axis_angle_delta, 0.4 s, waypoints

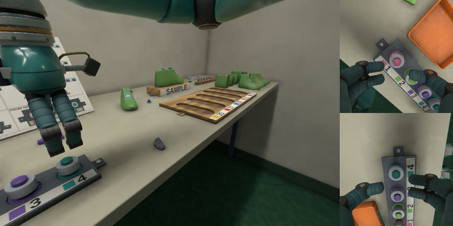R 434 -121 920, 0 -1 -100, -100 8 0, 36, tips 0 -27 130, 12 26 130, -12 26 130. L 448 59 919, 0 -1 -100, 69 -72 1, 36, tips 0 28 130, 12 -26 131, -12 -26 131. Base. Head -52 22. Camera 165 -73 1056, 58 -73 -37, -78 -62 0

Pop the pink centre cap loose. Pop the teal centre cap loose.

right position: 0.0 0.0 -1.8; rotation: -0.38 0.39 0.84 0.7; gripper: 2.4; thumb: 0.0 0.5 0.0; index: 0.0 -0.8 0.0; middle: 0.0 -0.8 0.0
left position: 0.0 0.0 -1.6; rotation: -0.10 -0.02 0.99 0.2; gripper: 2.4; thumb: 0.0 -0.5 0.0; index: 0.0 0.8 0.0; middle: 0.0 0.8 0.0
base: 0.0 0.0 0.0
